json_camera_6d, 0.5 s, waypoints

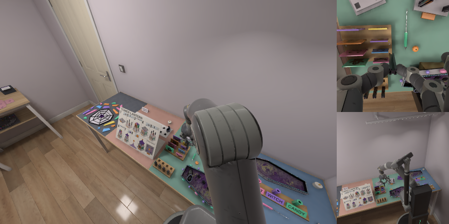R 141 213 784, 4 77 64, 79 37 -49, 8, tips 0 -17 175, 30 98 175, 0 14 178, -30 98 175. Base. Head 33 42. Camera 868, 0 -75 -66
{"arm": {"position": [0.141, 0.213, 0.784], "rotation": [0.608, -0.524, 0.597, 0.793, 0.365, -0.487], "gripper": 0.008, "thumb": [0.000, -0.017, 0.175], "index": [0.030, 0.098, 0.175], "middle": [0.000, 0.014, 0.178], "ring": [-0.030, 0.098, 0.175]}, "base": [0.000, 0.000, 0.000], "head": [0.584, 0.726]}

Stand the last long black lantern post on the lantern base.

{"arm": {"position": [0.284, 0.187, 0.808], "rotation": [0.646, -0.505, 0.573, 0.763, 0.386, -0.519], "gripper": 0.000, "thumb": [0.000, -0.006, 0.171], "index": [0.030, 0.095, 0.177], "middle": [0.000, -0.003, 0.170], "ring": [-0.030, 0.094, 0.176]}, "base": [0.000, 0.000, 0.000], "head": [0.583, 0.726]}
